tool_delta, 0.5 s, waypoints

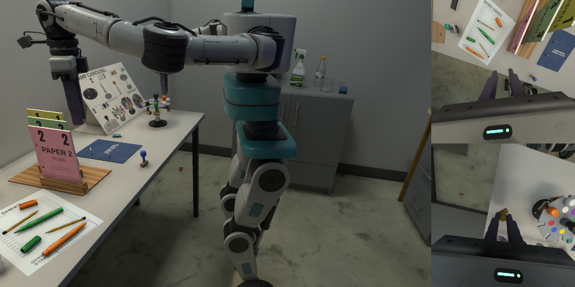R -278 427 1513, -1 100 -1, -14 -1 -99, 21. L -367 276 700, 0 100 0, -25 0 97, 32. Base. Camera 1313, 1 44 90, 100 -2 0

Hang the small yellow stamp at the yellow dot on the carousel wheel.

R456547461500500395492 L499499501500500500500 B500500500
